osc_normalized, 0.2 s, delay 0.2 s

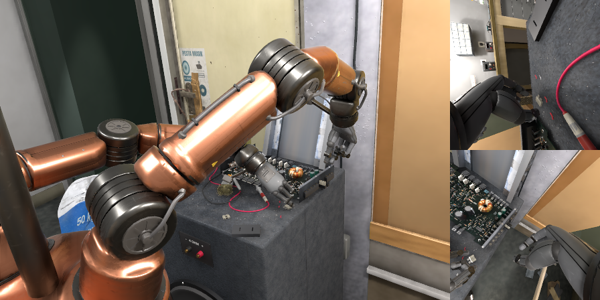R 550 -416 134, -26 40 -88, 78 -45 -44, 6, tips 13 26 105, 13 52 106, 6 36 62, -8 34 55. L 509 -307 26, 38 -44 -81, 75 66 0, 19, tips 13 -17 104, 13 -62 105, 5 -37 63, -8 -34 55. Camera -396 -509 579, 85 34 -39, 33 -94 -10

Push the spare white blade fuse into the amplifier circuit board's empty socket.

[0.000, 0.000, 0.000, 0.000, 0.000, 0.000, 0.86, 0.000, 0.000, 0.000, 0.000, 0.000, 0.000, 0.000, 0.000, 0.000, 0.000, 0.000, 0.000, 0.003, 0.004, -0.030, -0.004, -0.012, 0.014, 0.52, 0.000, 0.000, 0.000, 0.000, 0.000, 0.000, 0.000, 0.000, 0.000, 0.000, 0.000, 0.000]
